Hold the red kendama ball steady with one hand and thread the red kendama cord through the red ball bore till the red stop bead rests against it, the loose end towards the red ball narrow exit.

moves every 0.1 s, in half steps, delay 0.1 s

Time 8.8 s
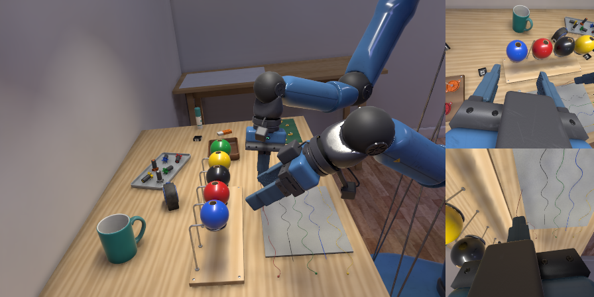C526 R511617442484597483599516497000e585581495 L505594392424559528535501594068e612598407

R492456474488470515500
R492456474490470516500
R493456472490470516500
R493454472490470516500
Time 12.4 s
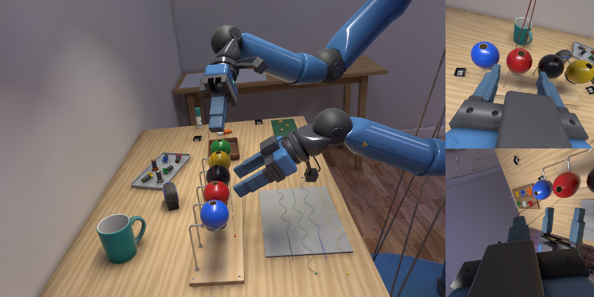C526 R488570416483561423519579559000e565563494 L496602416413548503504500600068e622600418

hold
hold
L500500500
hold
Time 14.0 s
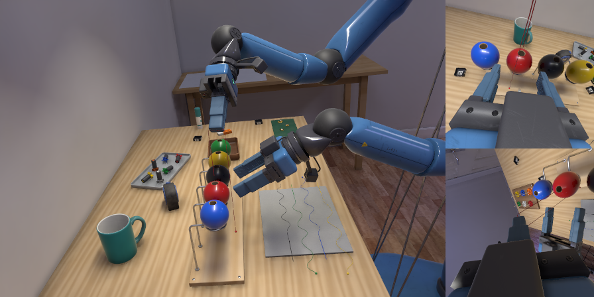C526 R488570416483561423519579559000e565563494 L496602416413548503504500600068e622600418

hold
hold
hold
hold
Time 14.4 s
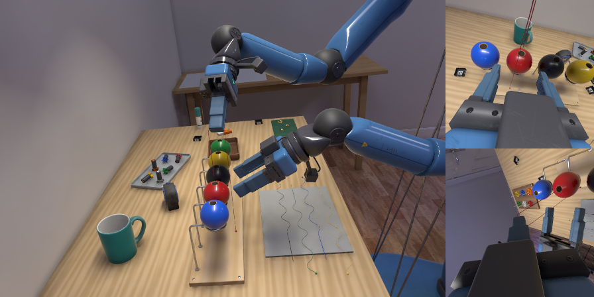C526 R488570416483561423519579559000e565563494 L496602416413548503504500600068e622600418

hold
hold
hold
hold
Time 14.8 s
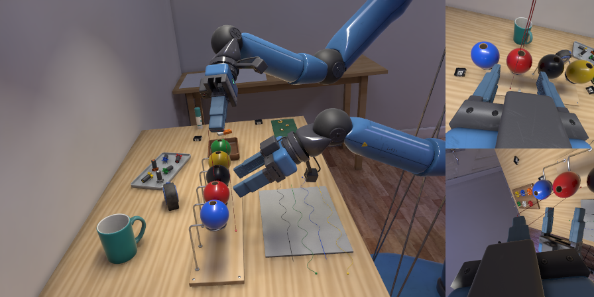C526 R488570416483561423519579559000e565563494 L496602416413548503504500600068e622600418

hold
hold
hold
hold
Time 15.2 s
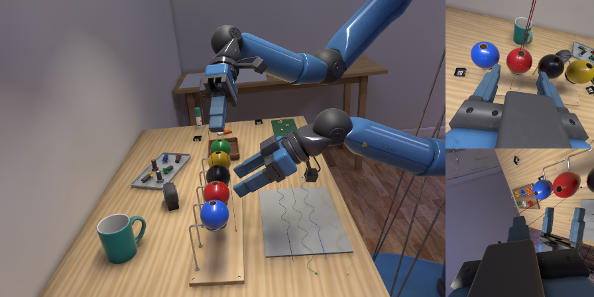C526 R488570416483561423519579559000e565563494 L496602416413548503504500600068e622600418

hold
hold
hold
hold
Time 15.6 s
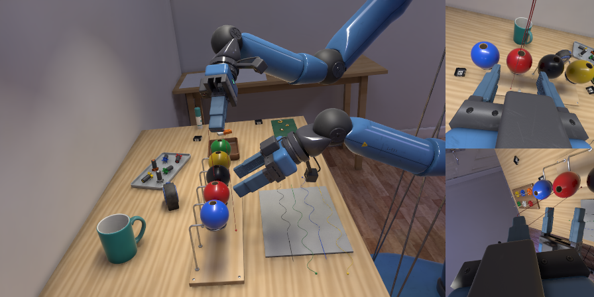C526 R488570416483561423519579559000e565563494 L496602416413548503504500600068e622600418

hold
hold
hold
hold
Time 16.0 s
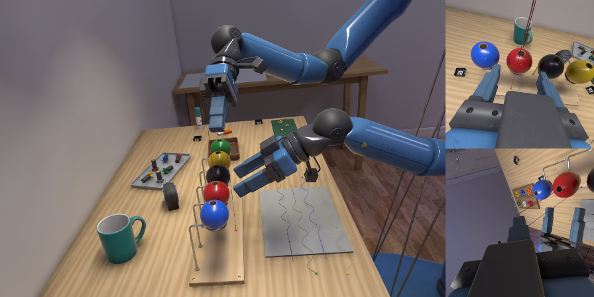C526 R488570416483561423519579559000e565563494 L496602416413548503504500600068e622600418

hold
hold
hold
hold
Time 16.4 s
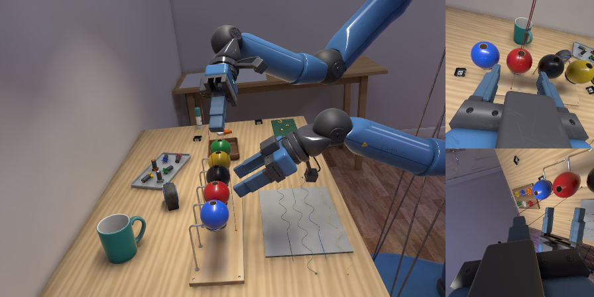C526 R488570416483561423519579559000e565563494 L496602416413548503504500600068e622600418

hold
hold
hold
hold
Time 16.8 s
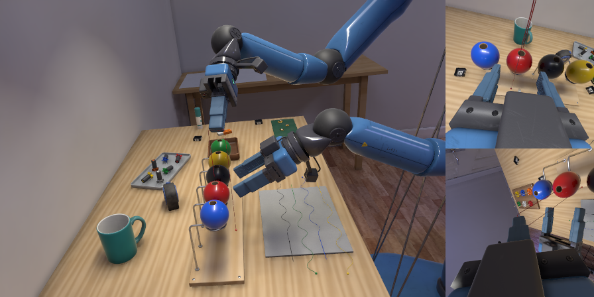C526 R488570416483561423519579559000e565563494 L496602416413548503504500600068e622600418

hold
hold
hold
hold
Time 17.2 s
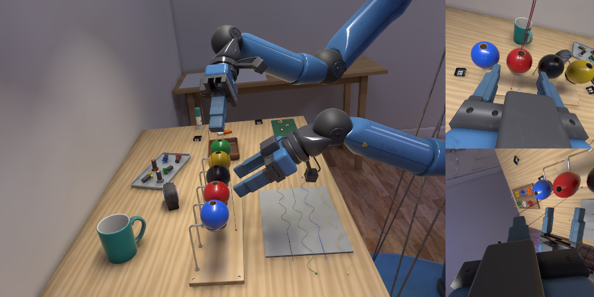C526 R488570416483561423519579559000e565563494 L496602416413548503504500600068e622600418

hold
hold
hold
hold
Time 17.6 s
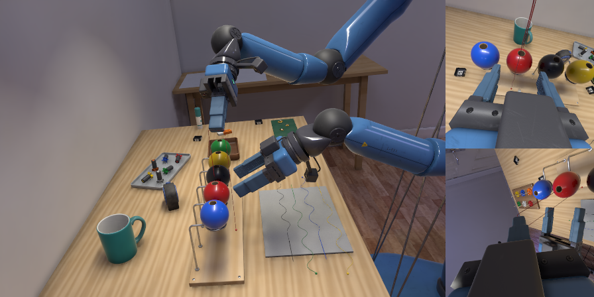C526 R488570416483561423519579559000e565563494 L496602416413548503504500600068e622600418

hold
hold
hold
hold
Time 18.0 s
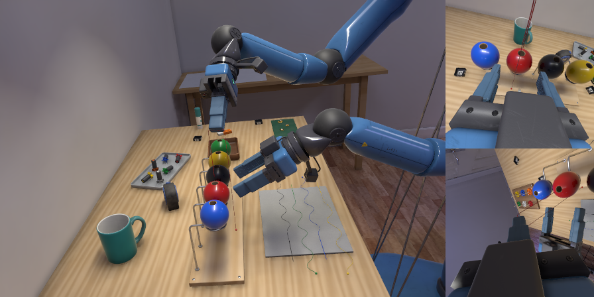C526 R488570416483561423519579559000e565563494 L496602416413548503504500600068e622600418

hold
hold
hold
hold
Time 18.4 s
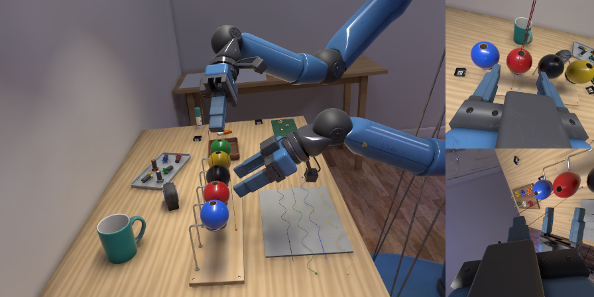C526 R488570416483561423519579559000e565563494 L496602416413548503504500600068e622600418

hold
L496502501
R500500500 L475514500500498500500
R498502499 L453526501
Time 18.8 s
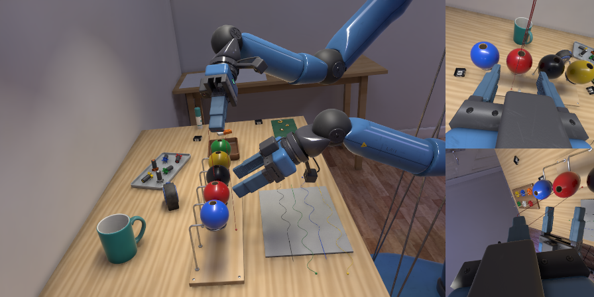C526 R488570416483561423519579559000e565563494 L495603416413548503504500600068e622600418

L449526501
R498502499 L457522502
R500502500 L470516502
R502502501 L481510500500500500460
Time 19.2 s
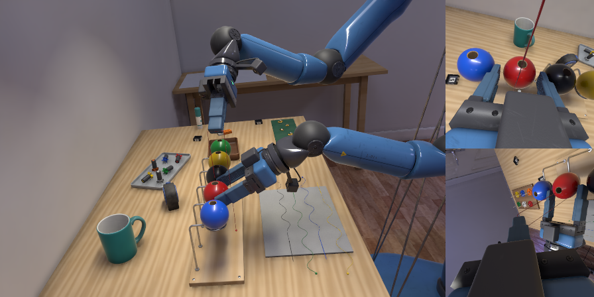C526 R488570416483561423519579559000e565563494 L484608417413549503503500600068e614599418

R502502501 L492506499500500500460
L497500501500500500460
R500502500 L500500500500500500460
L500500500500500500490
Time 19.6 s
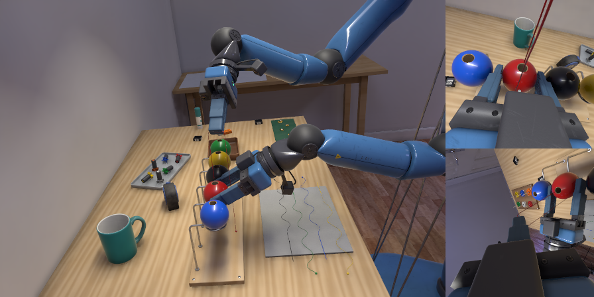C526 R488571416483561423519579559000e565563494 L482609417413549503503500600059e612598418

R500502500 L500500500500500500490
R500504500 L500500500500500500490
R500510500
R500514500
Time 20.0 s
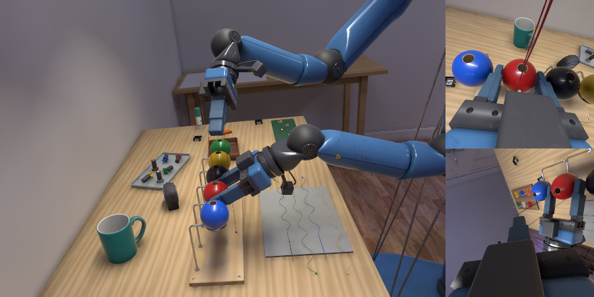C526 R488572416483561423519579559000e565563494 L482609417413549503503500600059e612598418

R502518501
R502522501
R500528500
R498534499
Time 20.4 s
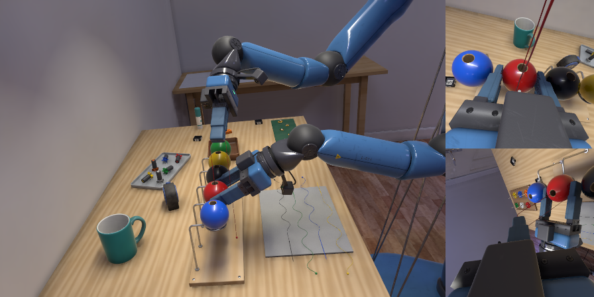C526 R488576416483561423519579559000e566565495 L482609417413549503503500600059e612598418

R500538500
R502538501
R502538501
R500536500
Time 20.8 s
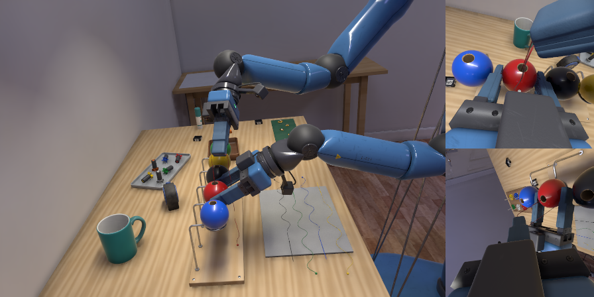C526 R488585416483561423519579559000e568567495 L482609417413549503503500600059e612598418

R500538500
R500538500
R500538500
R500534500
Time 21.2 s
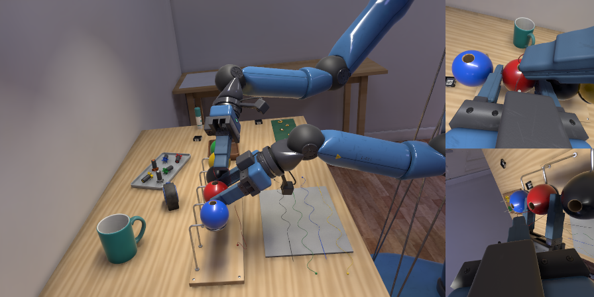C526 R488593416483561423519579559000e569568496 L482609417413549503503500600059e612598418

R500520500
R500506500
hold
hold
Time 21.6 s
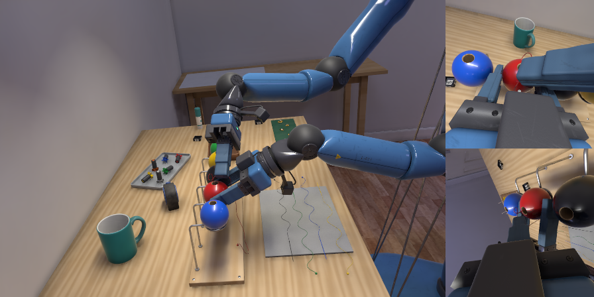C526 R488597416483561423519579559000e569569496 L482609417413549503503500600059e612598418

hold
hold
hold
hold
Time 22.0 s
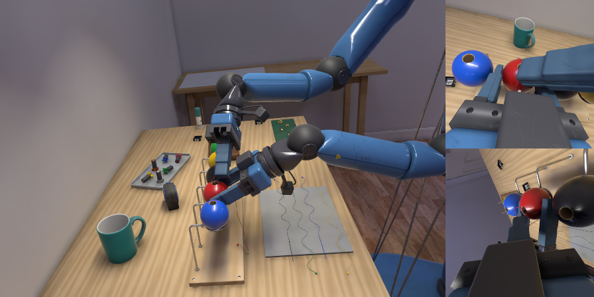C526 R488597416483561423519579559000e569569496 L482609417413549503503500600059e612598418

hold
hold
hold
hold
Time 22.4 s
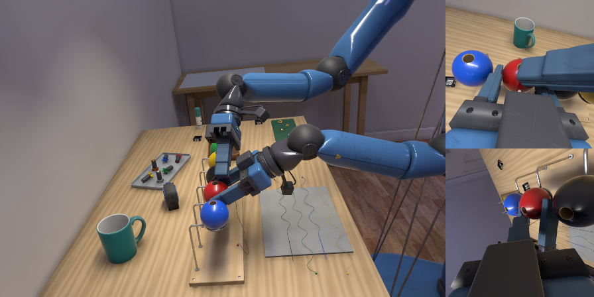C526 R488597416483561423519579559000e569569496 L482609417413549503503500600059e612598418

hold
hold
hold
hold
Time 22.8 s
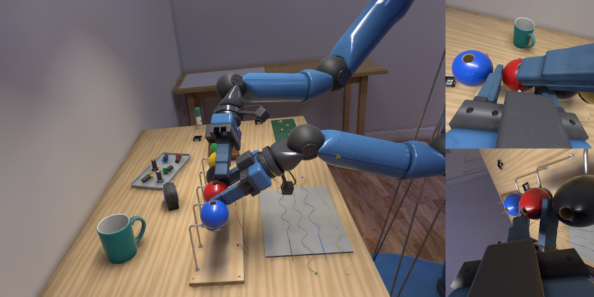C526 R488597416483561423519579559000e569569496 L482609417413549503503500600059e612598418

hold
hold
hold
hold
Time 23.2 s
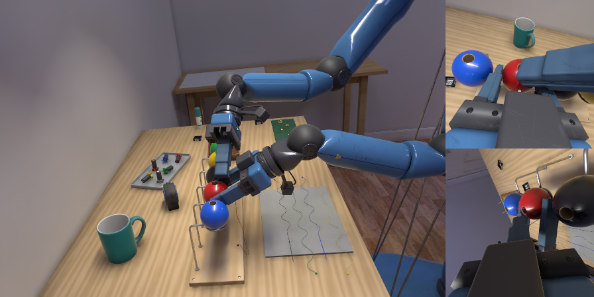C526 R488597416483561423519579559000e569569496 L482609417413549503503500600059e612598418

hold
hold
hold
hold
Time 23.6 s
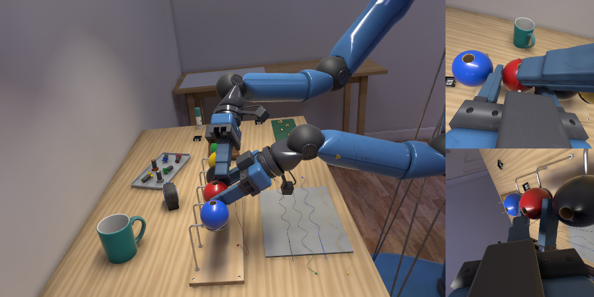C526 R488597416483561423519579559000e569569496 L482609417413549503503500600059e612598418

hold
hold
hold
hold
